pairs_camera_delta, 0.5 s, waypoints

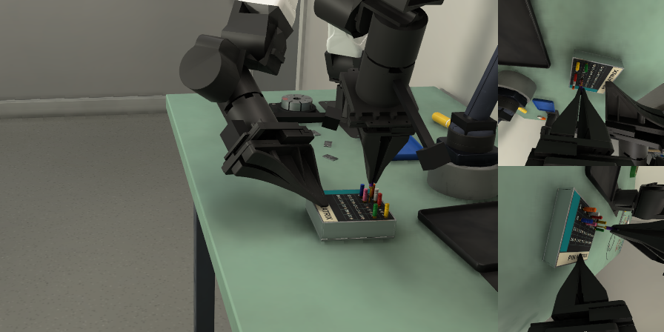R 88 40 850, 42 80 -43, 51 -60 -61, 0. L 148 9 829, -7 70 71, -99 3 -13, 4. Camera 397, 3 -92 -39

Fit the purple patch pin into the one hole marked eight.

R: position x=+0 y=+0 z=+0 rotation rx=+0.0 ry=+0.0 rz=+0.1 | L: position x=-1 y=+2 z=+2 grip=-4
